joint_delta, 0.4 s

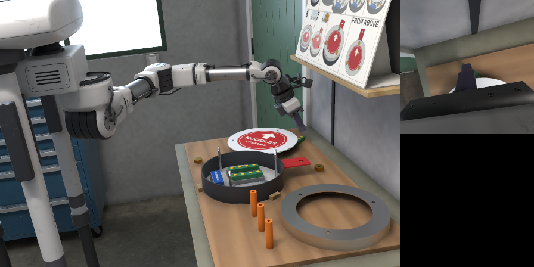R joints -65 92 91 84 -83 -65 -20, 871 235 64, 43 1 -90, 0 -100 -1, 0. Torso joints 648. Base. Camera 426 -1020 564, 8 93 -35, 99 -12 -10

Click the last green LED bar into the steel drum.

R498489507505513508495500 B500500500
